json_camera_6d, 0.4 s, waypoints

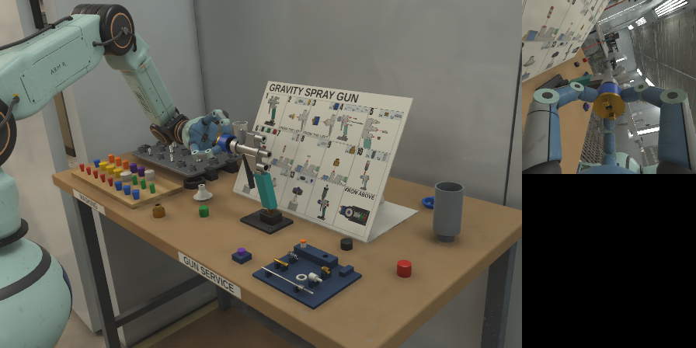R -75 -70 1116, 68 22 -70, -60 -39 -70, 36, tips 0 -25 132, 22 13 132, -22 13 132. Base. Camera 1268, -7 -93 -35
{"arm": {"position": [-0.075, -0.070, 1.116], "rotation": [0.424, -0.896, 0.129, -0.603, -0.386, -0.698], "gripper": 0.036, "thumb": [0.000, -0.025, 0.132], "index": [0.022, 0.013, 0.132], "middle": [-0.022, 0.013, 0.132]}, "base": [0.000, 0.000, 0.000]}

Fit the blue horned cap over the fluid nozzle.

{"arm": {"position": [-0.063, -0.065, 1.103], "rotation": [0.430, -0.893, 0.136, -0.599, -0.394, -0.697], "gripper": 0.021, "thumb": [0.000, -0.018, 0.129], "index": [0.014, 0.009, 0.128], "middle": [-0.013, 0.008, 0.128]}, "base": [0.000, 0.000, 0.000]}
